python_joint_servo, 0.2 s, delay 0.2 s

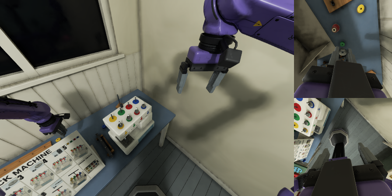R joints 152 41 69 98 7 -134 105, 389 -169 1267, 0 0 -100, 0 -100 0, 94. L joints 146 28 -24 99 0 -45 83, 439 505 901, 0 0 -100, 99 14 0, 26. Torso joints 745. Base. Camera 133 -2 1466, 73 -2 -68, -3 -100 0
right.servo_j([2.648, 0.720, 1.203, 1.712, 0.127, -2.345, 1.830])
right.gripper.move(0.094)
left.servo_j([2.548, 0.495, -0.420, 1.728, -0.006, -0.785, 1.454])
left.gripper.move(0.026)
torso.move(0.745)
base.move(0.000, 0.000, 0.000)

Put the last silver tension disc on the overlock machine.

right.servo_j([2.650, 0.719, 1.203, 1.710, 0.130, -2.346, 1.830])
left.servo_j([2.631, 0.295, -0.260, 1.801, 0.071, -0.899, 1.578])
left.gripper.move(0.000)
